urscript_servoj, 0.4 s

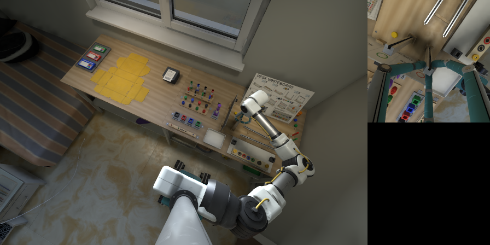R joints 61 38 -73 101 68 -92 -121, 576 -157 207, 0 1 -100, -100 0 0, 14, tips 0 -13 200, 12 6 201, -11 7 201. Torso joints 501. Base. Camera 28 16 1254, 33 16 -93, 42 -91 0
servoj([1.0718, 0.6550, -1.2809, 1.7586, 1.1804, -1.6105, -2.1065])
rq_move(235)
set_thumb([0.000, -0.013, 0.200])
set_index([0.012, 0.006, 0.201])
set_middle([-0.011, 0.007, 0.201])
set_torso([0.501])
set_base([0.000, 0.000, 0.0000])

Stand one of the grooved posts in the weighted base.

servoj([1.1197, 0.6658, -1.2438, 1.8059, 1.2279, -1.6846, -2.0383])
rq_move(254)
set_thumb([0.000, -0.004, 0.197])
set_index([-0.009, -0.001, 0.193])
set_middle([0.009, -0.001, 0.193])
